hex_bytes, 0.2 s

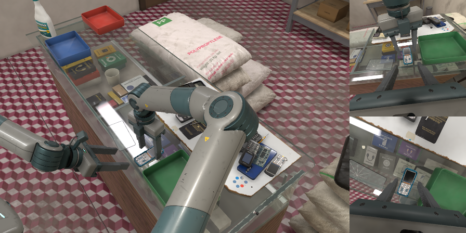R -122 902 707, 0 100 0, 75 0 -66, 69. L -219 853 636, 59 67 45, 60 0 -80, 68. Camera 934, -3 72 70, 100 4 0

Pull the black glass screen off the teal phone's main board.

8148087A48008014E37658CD80996E7FD7F57FE780
